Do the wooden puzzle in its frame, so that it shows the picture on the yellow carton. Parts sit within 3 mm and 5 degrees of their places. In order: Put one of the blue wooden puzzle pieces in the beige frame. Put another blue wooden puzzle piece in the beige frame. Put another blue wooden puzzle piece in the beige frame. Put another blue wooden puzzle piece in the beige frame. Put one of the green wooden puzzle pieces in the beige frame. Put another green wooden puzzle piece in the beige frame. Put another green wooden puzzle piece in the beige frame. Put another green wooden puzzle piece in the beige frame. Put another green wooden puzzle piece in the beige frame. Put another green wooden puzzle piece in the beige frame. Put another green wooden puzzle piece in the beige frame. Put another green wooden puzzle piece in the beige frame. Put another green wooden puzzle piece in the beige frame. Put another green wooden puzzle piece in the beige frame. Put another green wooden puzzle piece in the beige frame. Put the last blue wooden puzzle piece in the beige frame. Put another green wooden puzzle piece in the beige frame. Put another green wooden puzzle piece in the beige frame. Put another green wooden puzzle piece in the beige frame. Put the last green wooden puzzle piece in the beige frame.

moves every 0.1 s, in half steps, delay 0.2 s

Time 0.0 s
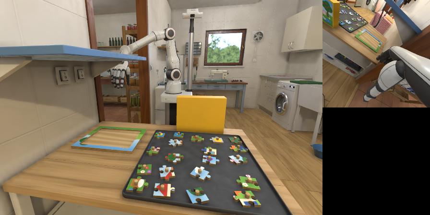C516 R431541563500600500482500402136t521485675i530648677m506649678r482650673l460647646e521438632

hold
Ri499500500m500498500
Ri497500500m500473498r500485502l500497502
Ri494500500m501437479r501441491l502469509
Ri493500499m502424446r502417458l509424494
Rm503448440r503432425l510415454
Rm502480459r502471436l506449436
Rm501496485l501487452
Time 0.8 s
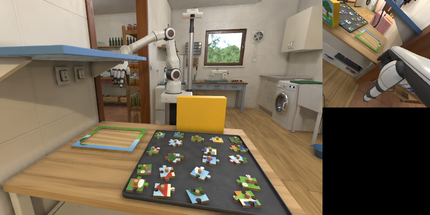C516 R431541563500600500482500402109t521484675i524647677m507582652r483586659l464605654e521438632

Rm500499491r501500493l500502483
Ri500501500r501500498l501502492
R510496493500508500500t500506501i500496500
R526492481497518500500t500511501i500490500
R539488469496528501500t500514501i500488500
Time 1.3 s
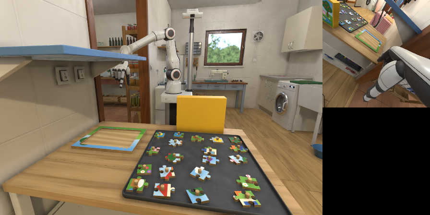C516 R431541563500600500482500402097t521484675i522643678m509562607r486557595l469555588e521438632

R548488464497536503500t500513500i500489500
R551488461499538501500t500512500i500488500
R547488465499534501500t500512500i500489500
R538490470497528503500t500512500i500489500
R533490474499526501500t500511500i500488494
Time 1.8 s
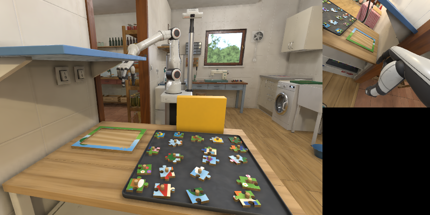C516 R441538554500600499456499410069t522504677i522626678m509562606r486557594l470556585e534437637

R533490474499526501500t500509498i500488488
R531492474499526501500t500509493i501489481
R531494474497524500500t500510485i501490485
R531494474497524500500t500507487i502490492
R531492474499524501500t500504491i501490498
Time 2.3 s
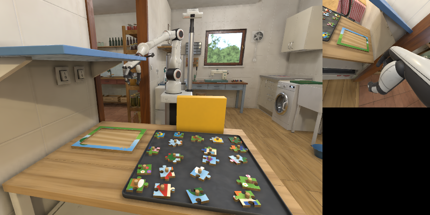C516 R451536547497600498434497425040t522521674i522604665m509562606r486557594l470556585e541437644

R531492474499524501500t502507491i501494499
R534492472500526500500t502512494i501494500
R539492466500532500500t502510496
R541492465500536500500t501507499i500497500
R548492458500540500500
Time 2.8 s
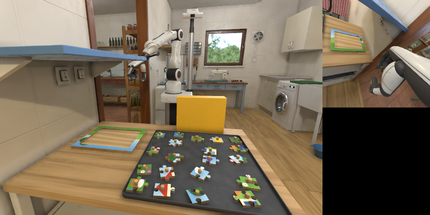C516 R460534540496600497419495442020t523535656i525592657m509562606r486557594l470556585e540437647

R560488447500548500500
R569490442501554499500t500502500
R570492440501556499500
R570494440500556497500t500497500
R570494440502556496500t500500499i500497499m500500498r499501498l500500499
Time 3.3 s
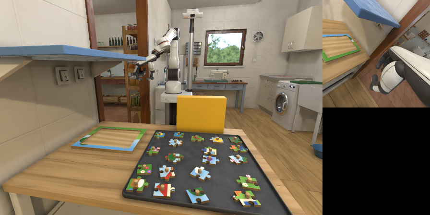C516 R475531527494600498402494480012t524542655i525590657m509562606r486557594l470556585e533437636

R570496440502556496500t500502500i500499500m500501500r499500500l500499500
R569498442502554496500t500503500m500500501
R570498443502554496500m500500501
R570498443502554496500
R563500447502550496500l500501500
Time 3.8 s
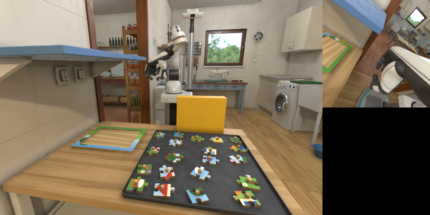C516 R494529511493600501406493533010t524544654i525589657m509562605r486557594l470555585e533442605

R551502458502540496500
R538502470500530494500
R526500478500522494500l501500500
R515500486499514496500
hold
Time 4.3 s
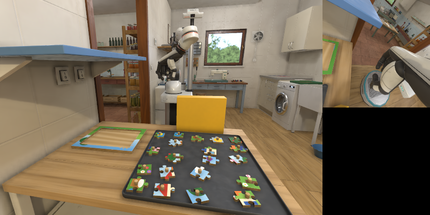C516 R510528498494600504428493569009t524545655i525589657m509562605r485557594l469556585e536457580

hold
hold
hold
hold
R498498504
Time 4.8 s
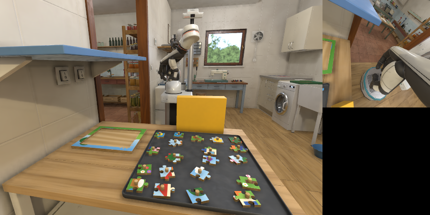C516 R512528496496600504432495574009t524545655i525589657m509562605r485557594l470556585e536460577

hold
R498498504
hold
hold
B502501500
B507505500
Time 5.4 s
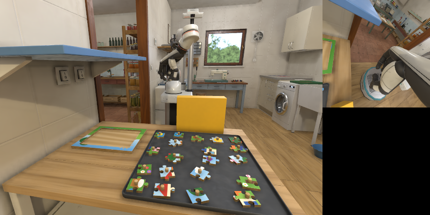C516 R512528497496600504432495573009t524545655i525589657m509562605r485557594l470556585e536460577

B515512499
B524518499
B531523499
B538528499
B543532498
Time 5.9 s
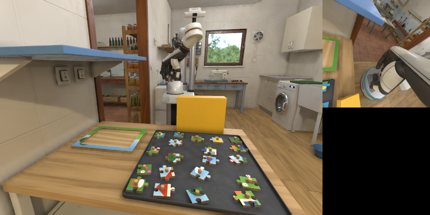C516 R516528488497600503432495574009t524545655i525589657m509562605r485557594l470556585e539460570

B547535498
B550537499
B553539499
B554540498
B553540498
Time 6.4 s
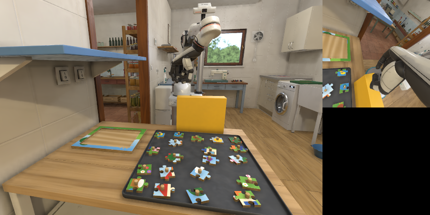C516 R529528460496600503433495574009t524545655i525589657m509562605r485557594l470556585e552460543

B552539498
B549536498
B544532498
B539529499
B533525499
